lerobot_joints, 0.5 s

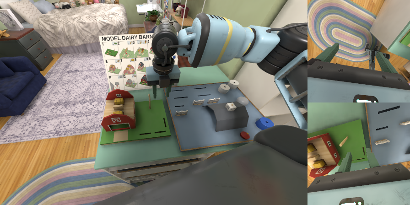R joints 127 37 -93 105 -83 90 79, 493 -152 150, 0 0 -100, -18 -98 0, 42. L joints 149 78 -105 119 102 -100 41, 403 397 205, 0 0 -100, 0 -100 0, 110. Torso joints 383. Base. Head -18 50. Camera 196 -24 481, 61 -20 -77, -31 -95 0
{"right_j1.pos": 127.1, "right_j2.pos": 36.6, "right_j3.pos": -93.0, "right_j4.pos": 104.9, "right_j5.pos": -83.2, "right_j6.pos": 90.2, "right_j7.pos": 78.6, "right_grip.pos": 38, "left_j1.pos": 148.5, "left_j2.pos": 78.3, "left_j3.pos": -104.7, "left_j4.pos": 118.7, "left_j5.pos": 102.3, "left_j6.pos": -99.8, "left_j7.pos": 40.7, "left_grip.pos": 100, "t1.pos": 382.8, "forward.pos": 0.0, "left.pos": 0.0, "turn_left.pos": 0.0, "pan.pos": -18.0, "tilt.pos": 49.9}

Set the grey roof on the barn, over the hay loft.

{"right_j1.pos": 127.5, "right_j2.pos": 58.3, "right_j3.pos": -93.1, "right_j4.pos": 117.8, "right_j5.pos": -83.7, "right_j6.pos": 91.7, "right_j7.pos": 69.5, "right_grip.pos": 38, "left_j1.pos": 148.7, "left_j2.pos": 78.3, "left_j3.pos": -104.6, "left_j4.pos": 118.7, "left_j5.pos": 102.5, "left_j6.pos": -100.0, "left_j7.pos": 40.7, "left_grip.pos": 100, "t1.pos": 381.4, "forward.pos": -0.1, "left.pos": -0.1, "turn_left.pos": 0.0, "pan.pos": -18.0, "tilt.pos": 49.9}
